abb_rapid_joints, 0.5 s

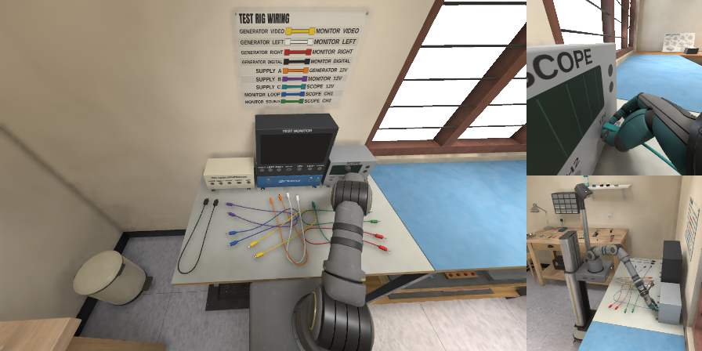R joints 18 63 -18 72 56 -10 29, 629 -355 50, 72 -2 -69, -3 -100 0, 7, tips 15 28 103, 13 56 105, 6 38 53. Torso joints 563. Base. Head -3 45. Camera 22 154 718, 71 -4 -71, -5 -100 0
MoveAbsJ [18.4,62.6,-17.7,72.4,56.2,-9.6,29.1], vmax, fine, tool0;
g_MoveTo 6.6;
Set_thumb [15.1,27.6,102.7];
Set_index [12.8,56.0,105.4];
Set_middle [5.7,37.8,53.4];
Set_torso [563.1];
Set_base [0.0,0.0,0.0];
Set_head [-3.0,44.9];

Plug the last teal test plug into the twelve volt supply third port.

MoveAbsJ [13.7,43.1,-11.9,98.7,51.3,-20.4,32.1], vmax, fine, tool0;
g_MoveTo 19.6;
Set_thumb [13.0,17.1,104.3];
Set_index [12.8,61.8,105.4];
Set_middle [5.7,37.1,61.1];
Set_base [0.1,0.1,0.0];
Set_head [-3.2,44.9];
